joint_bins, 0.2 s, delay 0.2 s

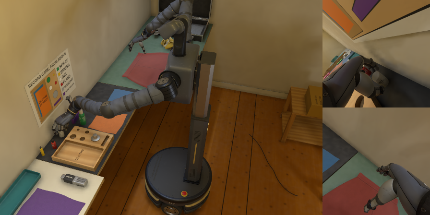R joints -4 132 -25 123 83 -14 46, 440 -424 235, 0 0 -100, 100 0 0, 96, tips 15 -12 123, 21 106 124, 4 106 125, -13 107 122, -28 104 102. L joints 69 24 -90 54 26 -77 103, 714 323 45, 14 21 -97, -54 -80 -26, 47, tips 15 -16 124, 24 -78 125, 6 -78 125, -10 -40 66, -21 -39 59. Torso joints 720. Base. Camera -189 1435 1343, 17 -74 -65, -97 -24 1

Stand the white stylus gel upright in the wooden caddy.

128 128 128 128 128 128 128 255 128 128 128 128 128 128 128 128 128 128 128 128 128 128 128 128 128 128 128 128 128 128 91 128 126 128 127 131 128 128 130 128 128 128 128 128 128 128 128 128 128 128
